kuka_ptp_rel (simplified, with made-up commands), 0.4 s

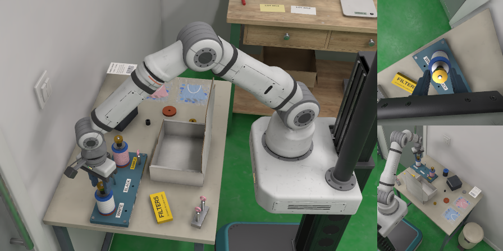R joints -17 44 88 0 48 -42, 639 173 136, 0 0 -100, 86 -52 0, 39. Torso joints 596. Base. Camera 361 985 1182, 1 -72 -70, -100 -2 0

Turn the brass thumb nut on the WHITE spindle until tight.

PTP_REL {A1 -0.05, A2 0.08, A3 -0.12, A4 -0.11, A5 0.18, A6 -47.67}
